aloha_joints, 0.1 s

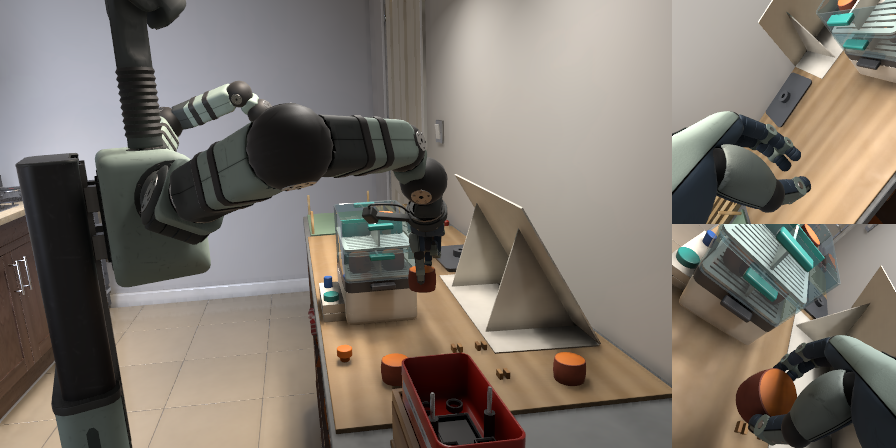R joints 152 69 29 114 43 -22 -91, 451 -294 166, -1 0 -100, 65 76 -1, 41, tips 12 12 104, 20 66 105, 5 66 105, -9 36 47. L joints 148 68 58 110 66 -18 -71, 469 299 273, 0 0 -100, -87 48 0, 15, tips 12 -26 104, 20 -53 105, 5 -53 105, -8 -33 55. Torso joints 755. Base. Camera -41 -995 462, 41 88 -23, 90 -44 -6
[2.583, 1.178, 1.007, 1.916, 1.159, -0.315, -1.244, 0.19, 0.012, -0.026, 0.104, 0.020, -0.053, 0.105, 0.005, -0.053, 0.105, -0.008, -0.033, 0.055, 2.652, 1.206, 0.508, 1.983, 0.756, -0.383, -1.588, 0.51, 0.012, 0.012, 0.104, 0.020, 0.066, 0.105, 0.005, 0.066, 0.105, -0.009, 0.036, 0.047, 0.755, 0.000, 0.000, 0.000]

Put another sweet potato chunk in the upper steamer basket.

[2.583, 1.179, 1.007, 1.916, 1.159, -0.316, -1.245, 0.19, 0.012, -0.025, 0.104, 0.020, -0.053, 0.105, 0.005, -0.054, 0.105, -0.008, -0.033, 0.055, 2.664, 1.097, 0.586, 1.980, 0.738, -0.433, -1.452, 0.33, 0.013, 0.024, 0.103, 0.019, 0.059, 0.105, 0.005, 0.060, 0.104, -0.009, 0.036, 0.047, 0.755, 0.000, 0.000, 0.000]
